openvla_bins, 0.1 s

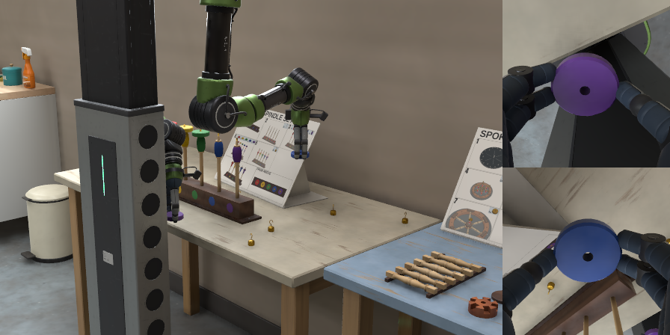R 152 -50 2237, 1 96 27, -1 27 -96, 49, tips 0 -33 145, 12 34 147, -12 33 146. L -228 135 2118, 0 96 28, 20 27 -94, 49, tips 0 33 145, 12 -32 146, -12 -33 146. Base. Camera 740, 0 -96 -26

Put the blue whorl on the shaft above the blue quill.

112 119 126 127 120 125 70 128 128 128 128 128 128 128 128 128 128 128 128 128 128 128 70 128 128 128 128 128 128 128 128 128 128 128 128
